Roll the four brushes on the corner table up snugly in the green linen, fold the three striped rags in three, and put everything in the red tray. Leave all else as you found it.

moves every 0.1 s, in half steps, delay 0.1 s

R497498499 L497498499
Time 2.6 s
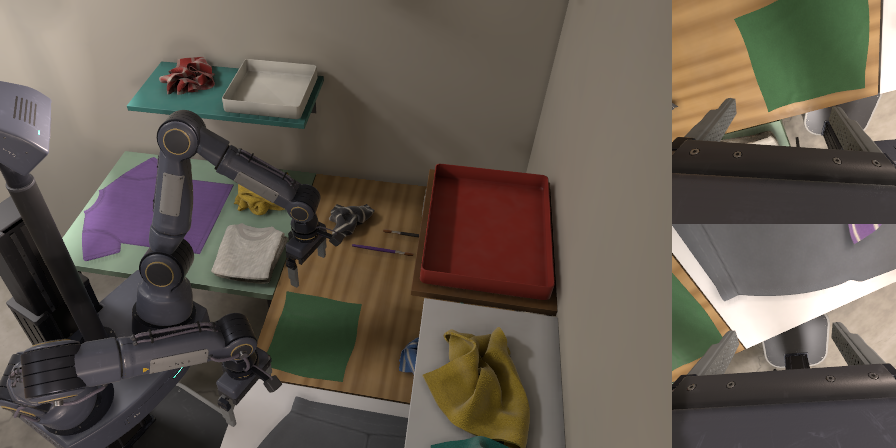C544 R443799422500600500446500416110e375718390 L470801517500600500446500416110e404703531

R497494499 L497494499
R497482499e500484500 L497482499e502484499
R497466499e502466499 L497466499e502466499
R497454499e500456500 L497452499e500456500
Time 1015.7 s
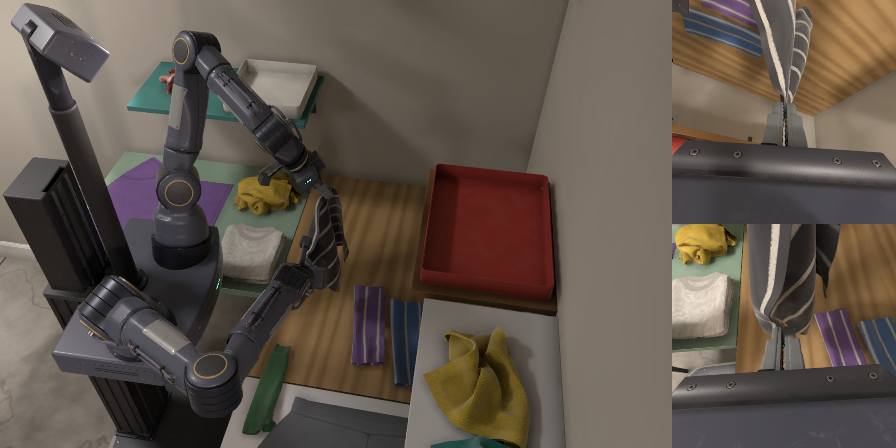C544 R473796514515566574598499481002e436743399 L484751535547587514469501595002e407682584

R493478485481502504500 L496510524491468512500
R494476487481502504500 L497510525493470511500
R494474487479500504500 L497512525493470511500
R493474488480500505500 L494514525493468511500
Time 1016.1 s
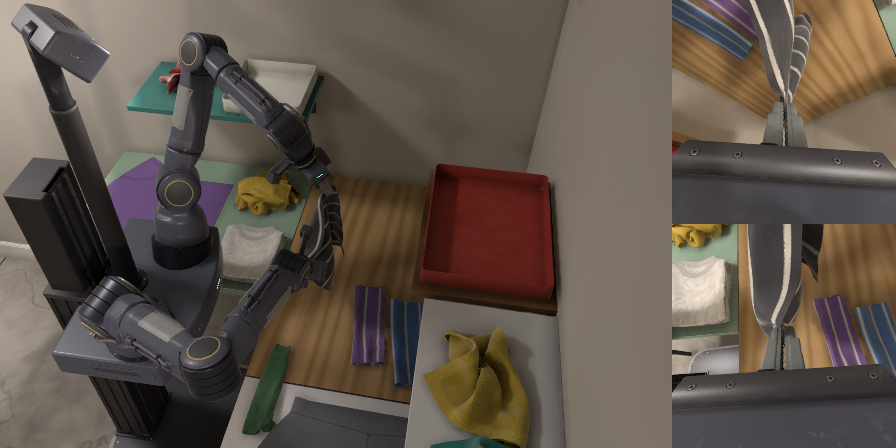C544 R473792511513576564598500480002e435733402 L484753540535592518448503585002e410684585

R493472488481500504500 L494514525491468512500
R494472487480500502500 L495514522490468511500
R493474488480502502500 L494514520492470510500
R494476490481502504500 L491514520493470511500
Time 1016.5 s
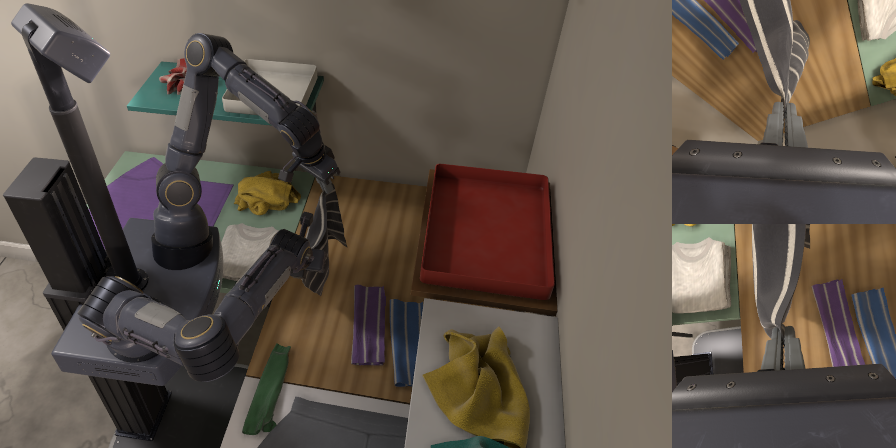C544 R472786508511585552598500480002e434724407 L483756545522596519429502571002e413685586

R493476488480500505500 L491516520493470511500
R493476488477500505500 L492516517491474508500
R489476490475500506500e504472533 L489518516490478506500
R488476491475500506500e506476536 L486520516489480505500
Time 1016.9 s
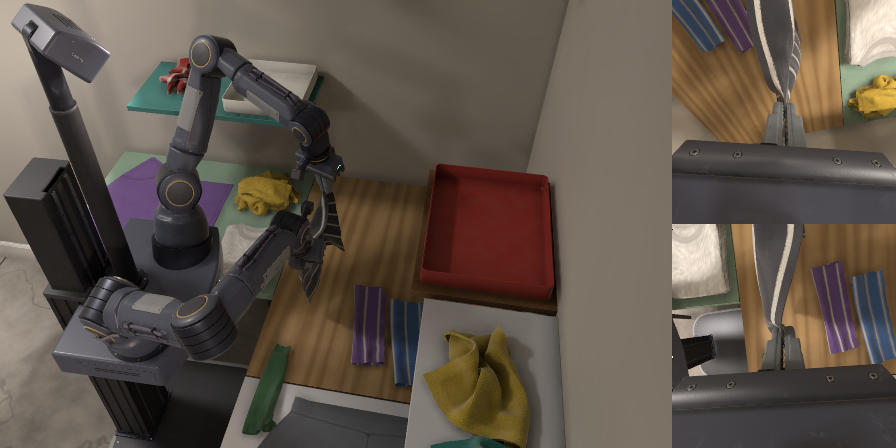C544 R471781506508592539598500479002e433717412 L482760549511598517416500554002e415686587

R486474492474500504500e505476539 L485522514489478505500
R486476492474500504500 L485520514490480503500
R485476490474500507500 L484520512490480503500
R485478490474500507500 L484522512489480505500
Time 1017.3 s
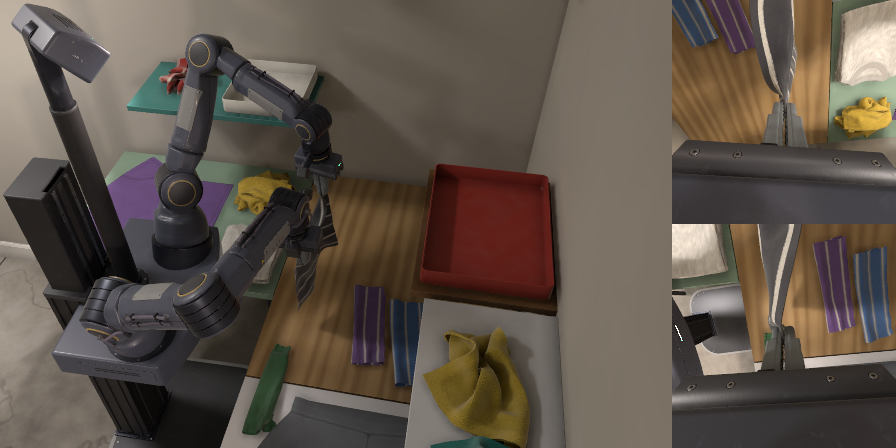C544 R468776504505598521598499479002e434711420 L480765552506599510409501540002e413686588

R484478493474500504500 L486520511489478505500
R487482494474500504500 L487518510489480505500
R489484493475500506500 L488516507490482503500
R492490495484500505500 L491508505495488503500
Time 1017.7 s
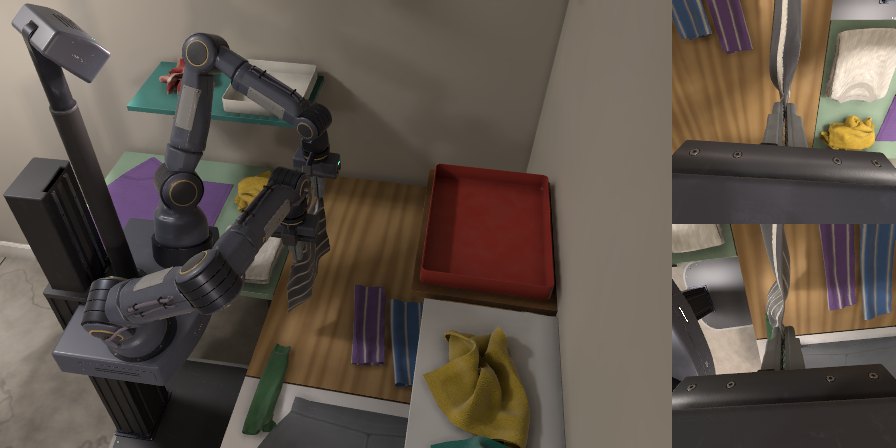C544 R466772503501600502598499479002e435707429 L477769555501600502403501526002e411686589

hold
hold
hold
hold
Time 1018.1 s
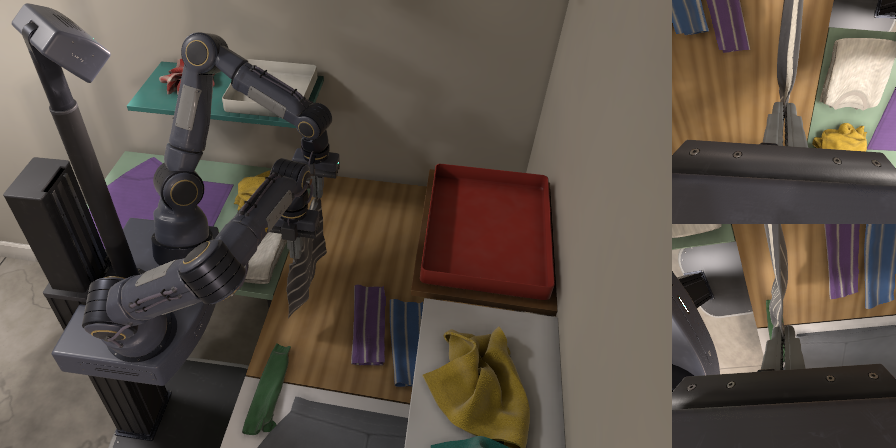C544 R465771502499600495598500479002e436706433 L476771556500600500402500521002e410686589

hold
L498498497
R496500498
hold
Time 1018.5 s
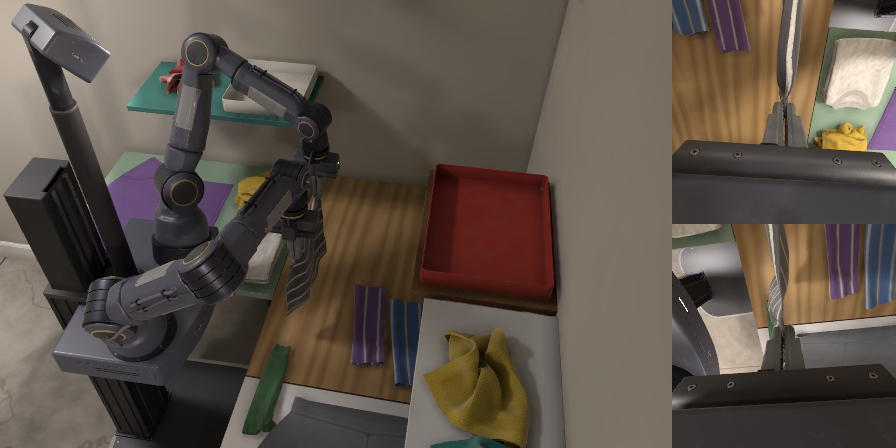C544 R465771502499600495598500479002e436706433 L476771556500600500402500521002e410686589

hold
hold
hold
hold
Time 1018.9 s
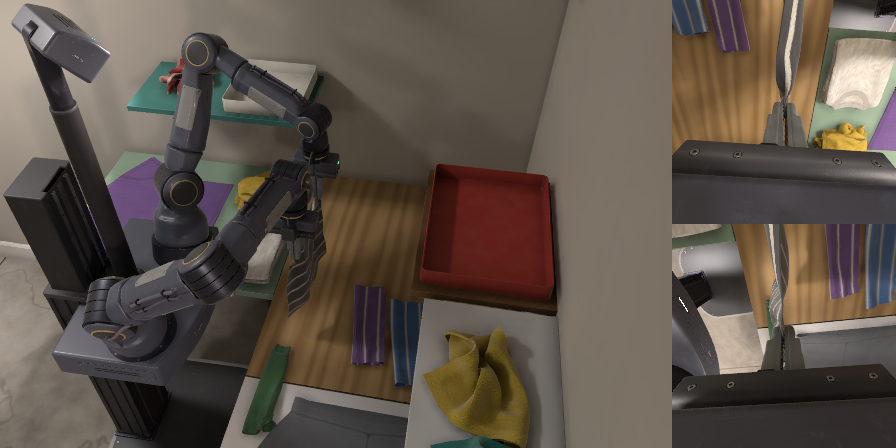C544 R465771502499600495598500479002e435706433 L476771555500600500402500521002e410686589

hold
hold
hold
hold
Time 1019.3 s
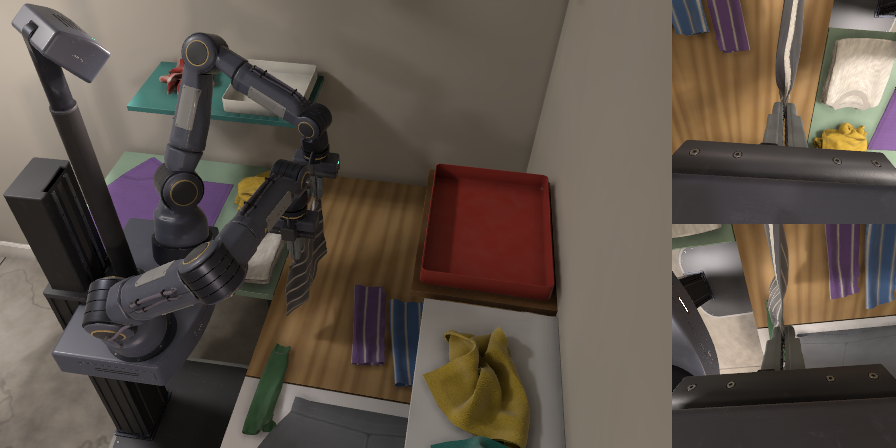C544 R465771502499600495598500479002e435706433 L476771555500600500402500521002e410686589

hold
hold
hold
hold
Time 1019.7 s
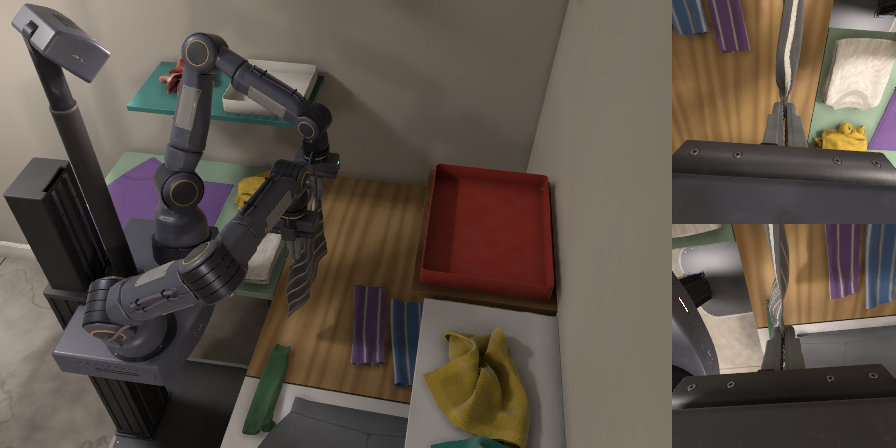C544 R465771502499600495598500479002e435706433 L476771555500600500402500521002e410686589

hold
hold
R486504499497500499500 L487506501
R475508501496500500500 L474514504
R468510501494500501500 L467518508
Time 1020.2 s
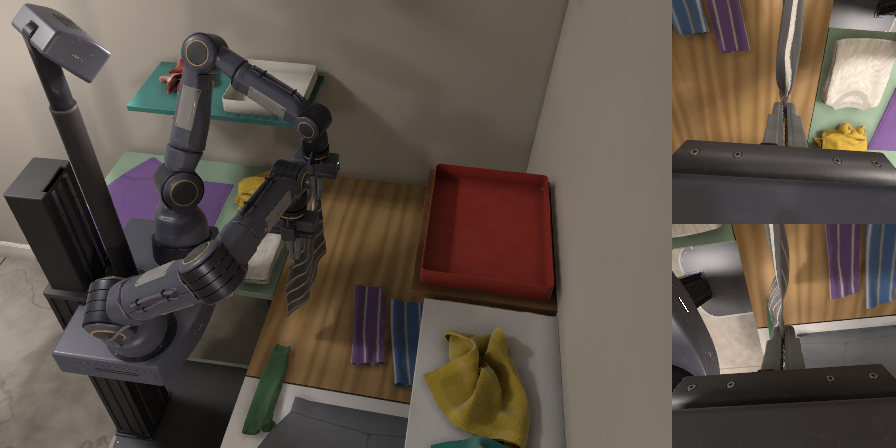C544 R464771502499600494598500479002e435706433 L476771556500600500402500521002e410685589

R468512501492500502500 L469518507
R468512501492500502500 L469516507
R468512501494500501500e505502509 L469516507
R468512501494500501500 L469516507
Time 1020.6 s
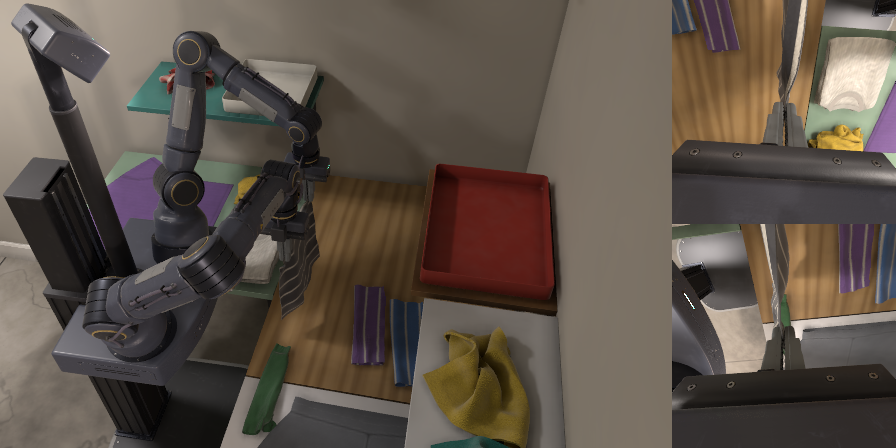C544 R458774503498599489598500480002e435705435 L469775557500600500402500521002e405683588

R468512501494500501500 L468518505
R469512503494500501500 L469518507
R468512501494500501500 L469516507
R468512501492500502500 L469516507
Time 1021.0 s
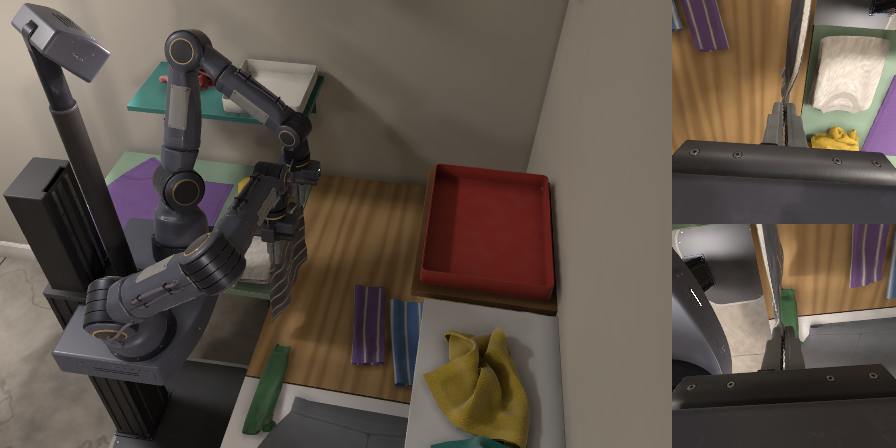C544 R451777503497599484598500480002e436705437 L463779559500600500402500521002e401682586

R469510500494500501500 L471516506
R481506500496500500500 L481510504
hold
hold
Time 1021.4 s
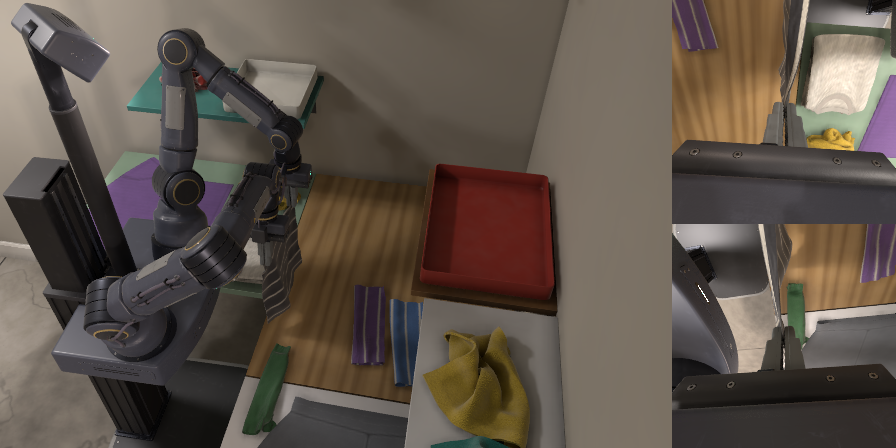C544 R446779504496598480598500480002e436704440 L458783560500600500402500521002e398681585

hold
hold
hold
hold
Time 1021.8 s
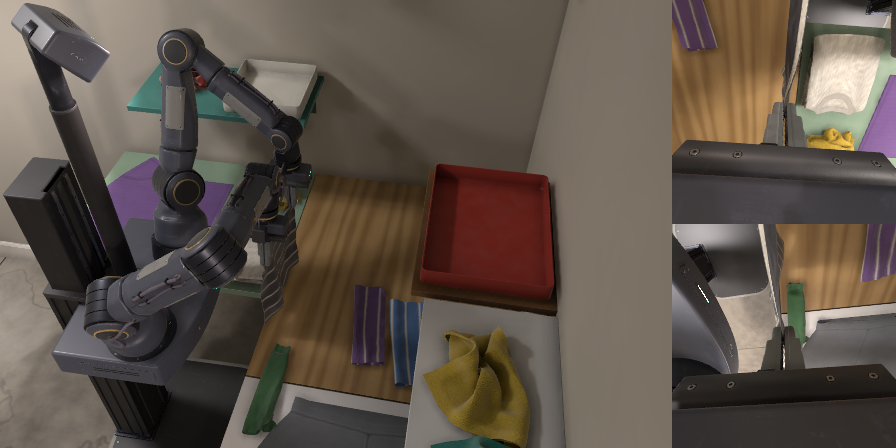C544 R446779504496598480598500480002e436704440 L458783560500600500402500521002e398681585

hold
hold
hold
hold
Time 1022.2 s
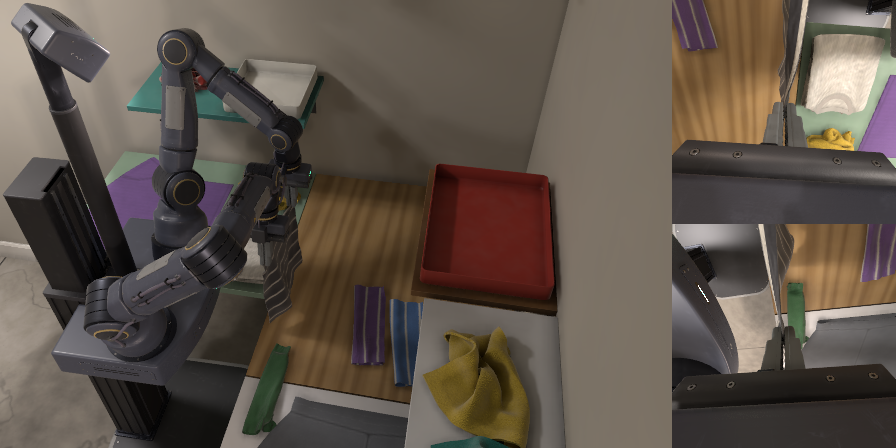C544 R446779504496598480598500480002e436704440 L458783560500600500402500521002e397681585

hold
hold
hold
hold
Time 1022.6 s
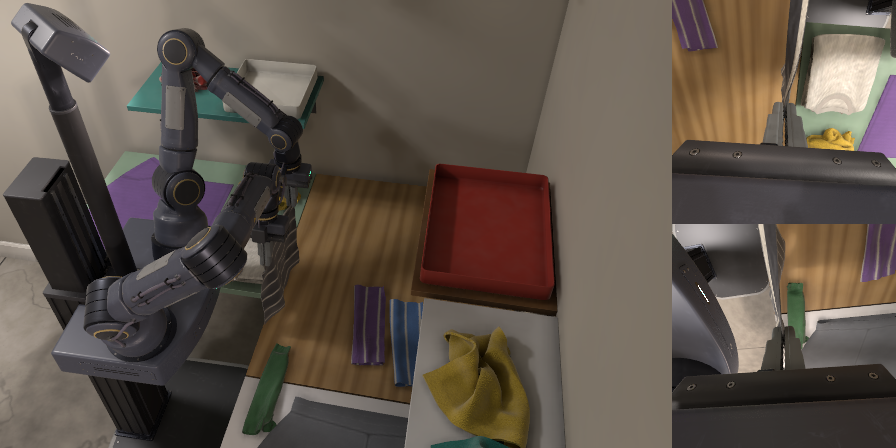C544 R446779504496598480598500480002e436704440 L458783560500600500402500521002e397681585

hold
hold
hold
hold
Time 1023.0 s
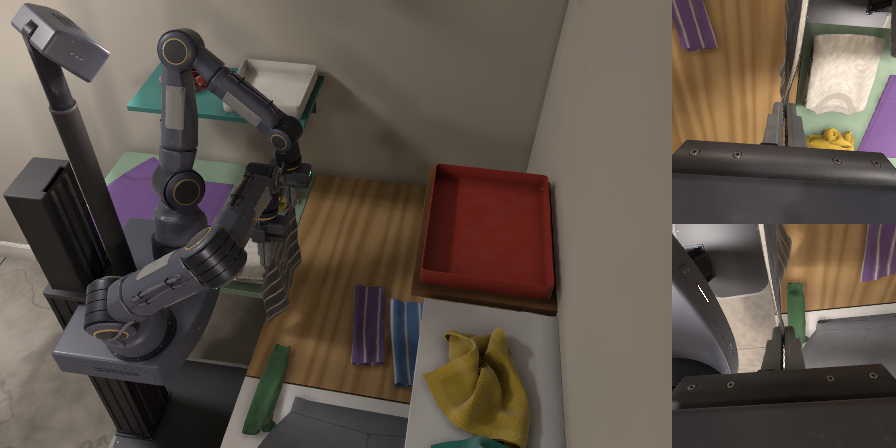C544 R446779504496598480598500480002e436704440 L458783560500600500402500521002e397681585

hold
hold
hold
hold
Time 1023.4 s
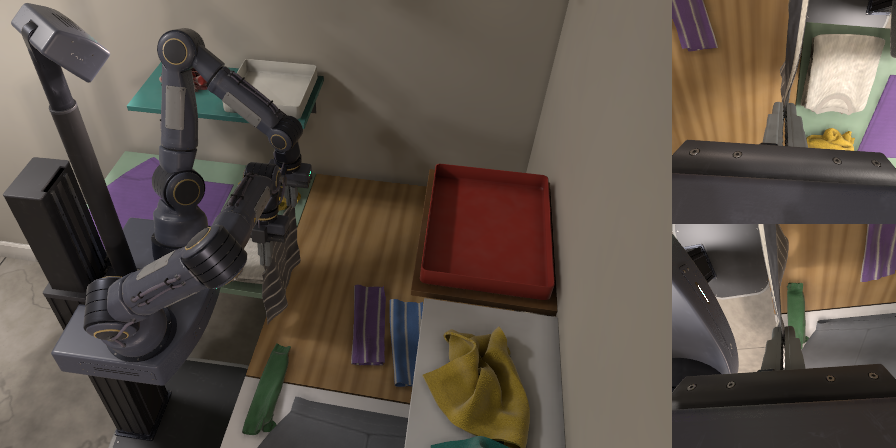C544 R446779504496598480598500480002e436704440 L458783560500600500402500521002e397681585

hold
hold
hold
hold
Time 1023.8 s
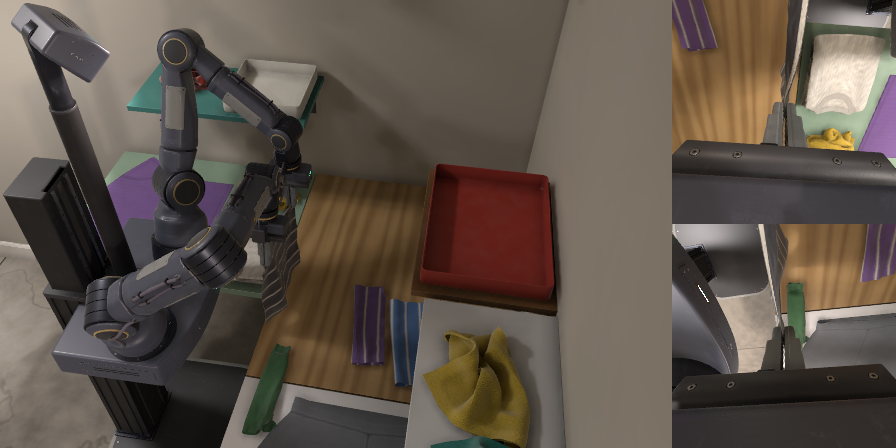C544 R446779504496598480598500480002e436704440 L458783560500600500402500521002e397681585

hold
hold
hold
hold
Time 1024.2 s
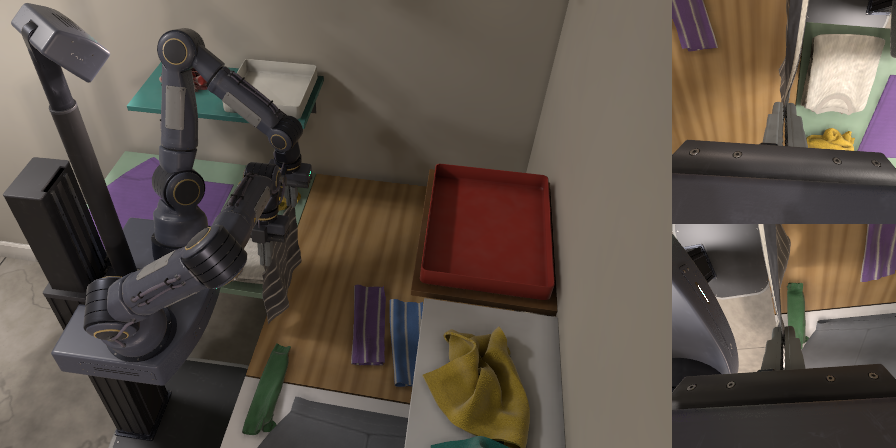C544 R446779504496598480598500480002e436704440 L458783560500600500402500521002e397681585

hold
hold
hold
hold
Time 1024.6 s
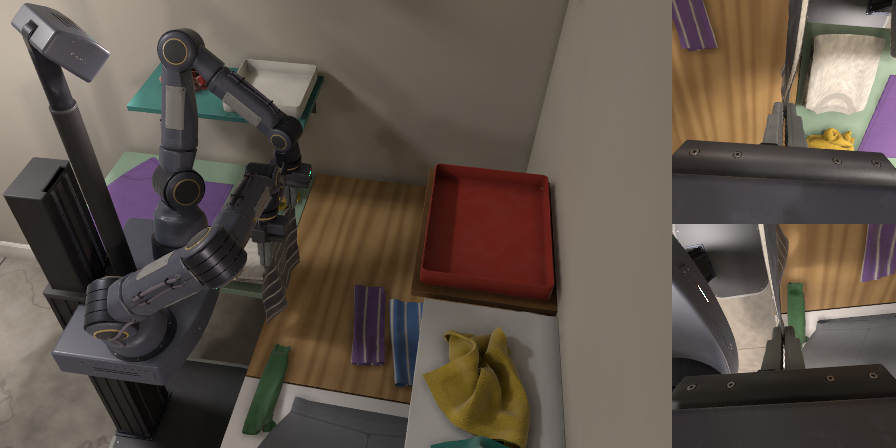C544 R446779504496598480598500480002e436704440 L458783560500600500402500521002e397681585

hold
hold
hold
hold
hold
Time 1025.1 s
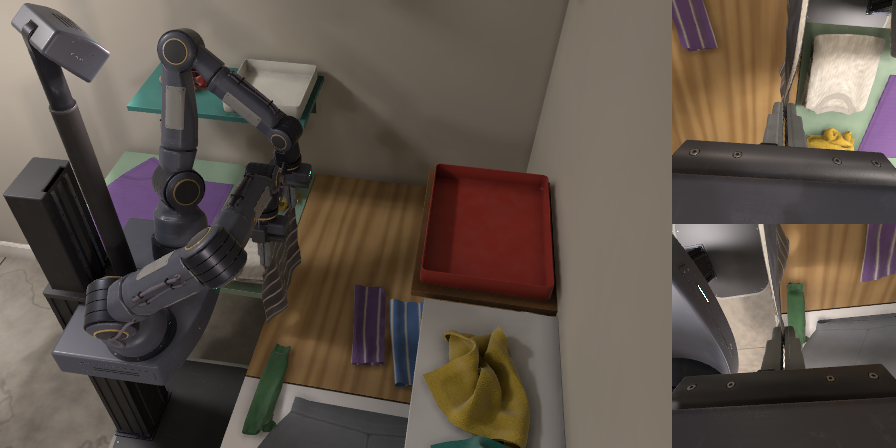C544 R446779504496598480598500480002e436704440 L458783560500600500402500521002e397681585

hold
hold
R493504500 L491504501
R487508501 L486508504
R484512500 L483512506
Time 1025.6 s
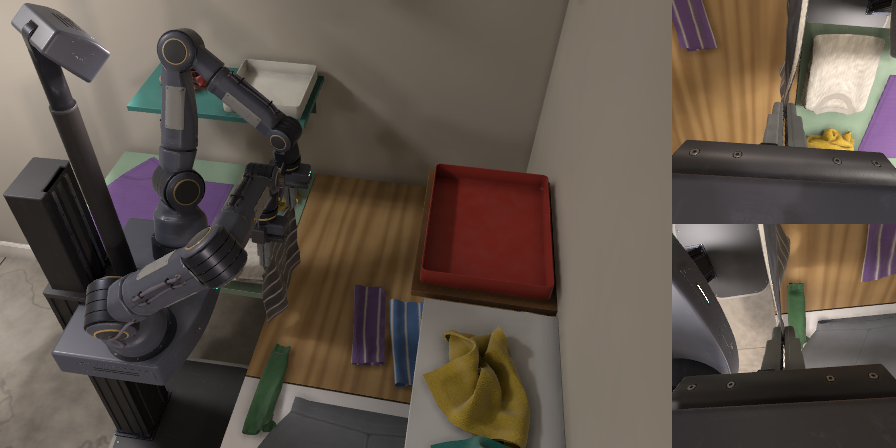C544 R445780504496598480598500480002e436704440 L457783560500600500402500521002e397680585

R484514500 L483514506
R486516499 L486516504
R490518499 L489516502
R498518497501500497500e509512499 L498518501501500497500
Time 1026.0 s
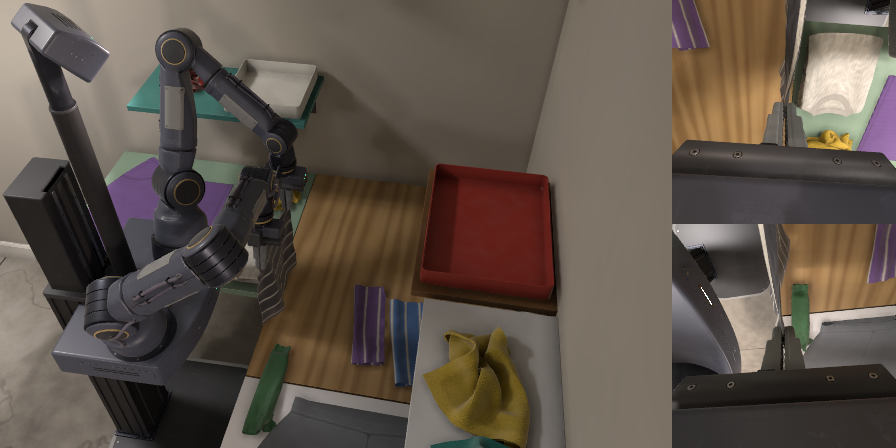C544 R443783504496598480598500480002e436705441 L454787561500600500402500521002e396680584

R507520496500500496500 L506520499500500496500
R516522492500500496500 L517522497500500496500
R524522493500500496500 L525522494500500496500
R528524492500500496500 L529524494501500495500
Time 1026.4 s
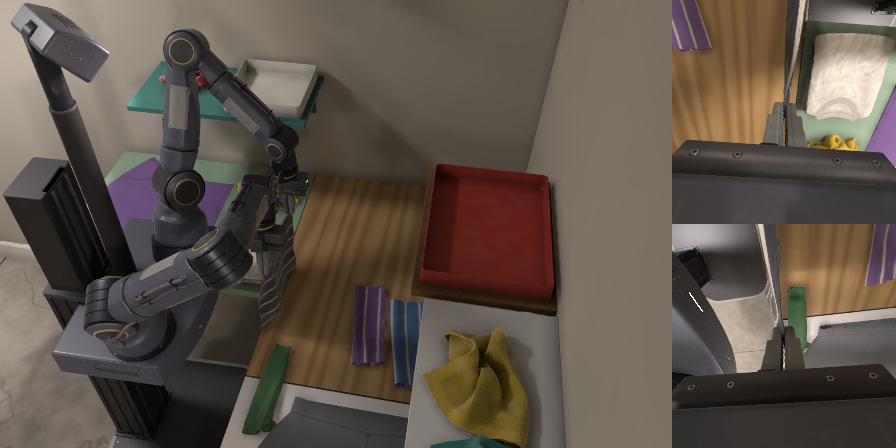C544 R445788504498598480598497480002e438707441 L457791561502600499402502521002e400682587

R529526490497502495500 L529526494500500493500
R529526490499500494500 L528526492e540522523
R529528490500500496500 L526526493500500496500e541524522
R529530490500500496500 L529528494499500494500
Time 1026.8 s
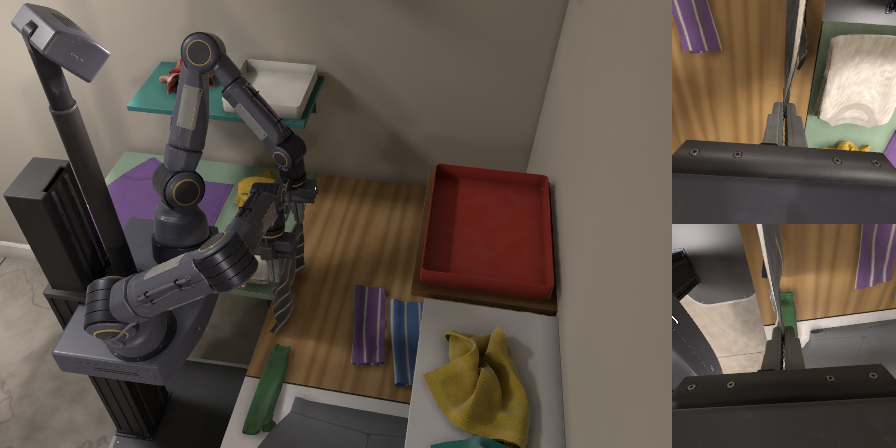C544 R452794502502598479598494480002e440710442 L463797560505600498402506521002e409686591

R532532490499500494500 L531532493500498493500
R532532490499500494500 L531532493501498495500
R532530490499500494500 L531530493501500495500
R532532490 L531532493499500494500
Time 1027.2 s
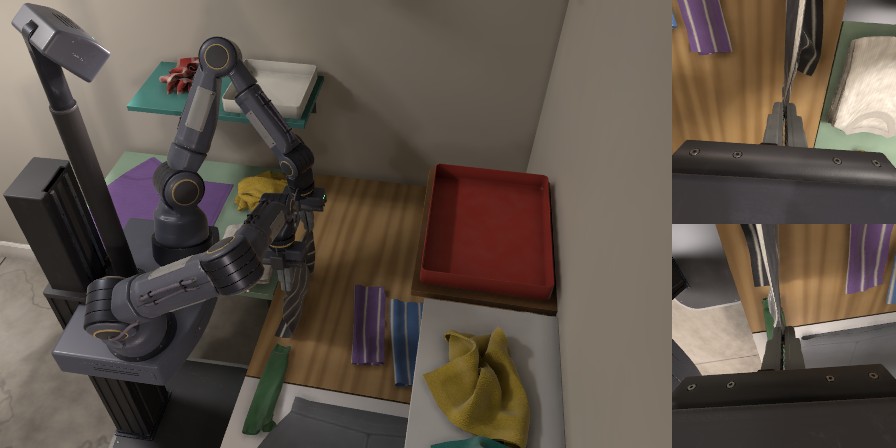C544 R458801501505597478597490480002e443713443 L470804558509600498403509520002e418691594

R532532490500500496500 L531532493499500494500
R529530490499500494500e513524499 L529530494500500496500
R529530490499500494500 L529528494501500495500
R527528491500500496500 L529526494501500495500
